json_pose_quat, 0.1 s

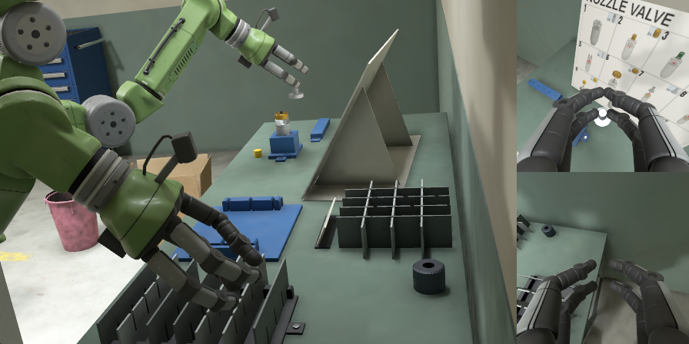R 599 -303 167, 69 16 -71, 23 -97 0, 17, tips 18 -16 146, 18 17 146, -18 17 146, -18 -17 146. L 499 536 206, 66 35 -67, 47 -88 1, 0, tips 18 8 146, 18 -5 146, -18 -13 147, -18 13 147. Base. Camera 798 -843 469, -27 91 -32, 96 25 -12
{"right": {"position": [0.599, -0.303, 0.167], "rotation": [0.044, -0.918, -0.107, -0.380], "gripper": 0.017, "thumb": [0.018, -0.016, 0.146], "index": [0.018, 0.017, 0.146], "middle": [-0.018, 0.017, 0.146], "ring": [-0.018, -0.017, 0.146]}, "left": {"position": [0.499, 0.536, 0.206], "rotation": [0.095, -0.885, -0.225, -0.396], "gripper": 0.000, "thumb": [0.018, 0.008, 0.146], "index": [0.018, -0.005, 0.146], "middle": [-0.018, -0.013, 0.147], "ring": [-0.018, 0.013, 0.147]}, "base": [0.000, 0.000, 0.000]}

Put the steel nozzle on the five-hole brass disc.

{"right": {"position": [0.599, -0.304, 0.167], "rotation": [0.043, -0.918, -0.107, -0.380], "thumb": [0.018, -0.017, 0.146]}, "left": {"position": [0.484, 0.584, 0.205], "rotation": [0.104, -0.880, -0.244, -0.393], "thumb": [0.018, 0.005, 0.145], "index": [0.018, -0.001, 0.145], "middle": [-0.018, -0.007, 0.145], "ring": [-0.018, 0.008, 0.145]}}
